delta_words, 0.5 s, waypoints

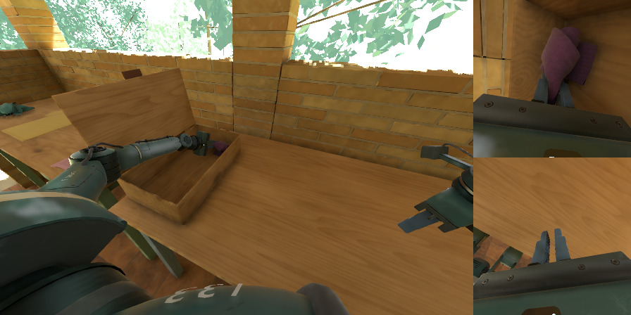R 365 314 174, -6 99 16, 94 0 35, 11. L -114 454 695, 53 50 69, -22 86 -45, 13. Base. Head 25 38. Camera 513, 0 62 79, 100 0 0

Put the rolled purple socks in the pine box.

R up 1 L right 11 down 15 away 21 tipaway 0 close 6 B500500500
